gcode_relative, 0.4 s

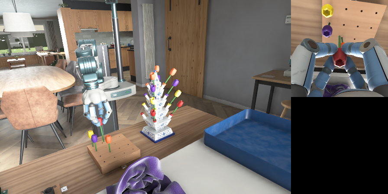R 627 -311 942, 7 4 -100, 62 78 8, 20, tips 0 -18 157, 19 0 158, 0 21 157, -20 0 157. Base. Camera 1374 -551 1306, -78 53 -32, 58 82 -5

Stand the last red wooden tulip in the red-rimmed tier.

G91 G1 X-57.1 Y67.9 Z16.6 A3.3 B-9.0 C12.3 S5.4
M100 (thumb) 0.0 4.7 -2.9
M100 (index) -6.0 0.0 -5.1
M100 (middle) 0.0 -6.9 -4.9
M100 (ring) 6.7 0.0 -5.0
